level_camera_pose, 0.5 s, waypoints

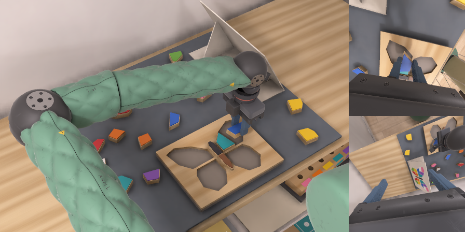R 352 662 1016, 0 100 0, -89 0 -47, 110. L 174 1017 865, -1 100 0, 55 0 -84, 27. Camera 1092, 0 75 66, 100 0 0
R588665504500600500411500453110 L543754466499600500555500416027

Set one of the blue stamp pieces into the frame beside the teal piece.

L544757466500600499555500417024
